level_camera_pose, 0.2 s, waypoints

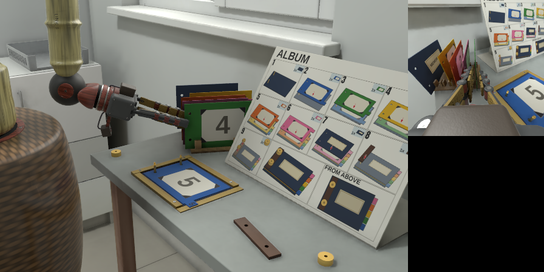R -60 368 1044, 93 34 14, 14 1 -99, 13. Base. Camera 452, 0 37 93, 100 0 0
R485592511593534514514501401013 B500500500

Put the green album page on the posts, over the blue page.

R487595511593535514515501401000
